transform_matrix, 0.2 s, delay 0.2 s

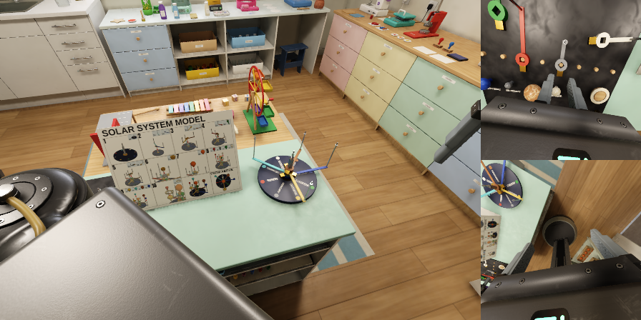R 441 -120 471, 0 0 -100, 0 -100 0, 110. L -20 710 98, 6 6 -100, 71 -70 0, 27. Base. Head 36 48. Camera 114 46 681, 54 39 -74, 59 -81 0
right matrix: 1.000 0.000 0.000 0.441 0.000 -1.000 0.000 -0.120 0.000 0.000 -1.000 0.471; gripper: 0.110
left matrix: 0.697 0.714 0.063 -0.020 0.712 -0.700 0.059 0.710 0.086 0.003 -0.996 0.098; gripper: 0.027
base: 0.000 0.000 0.000
head: 0.629 0.839

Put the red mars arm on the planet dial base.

right matrix: 1.000 0.000 0.001 0.441 0.000 -1.000 0.000 -0.120 0.001 0.000 -1.000 0.471
left matrix: 0.641 0.766 0.055 -0.096 0.763 -0.643 0.069 0.757 0.088 -0.002 -0.996 0.065
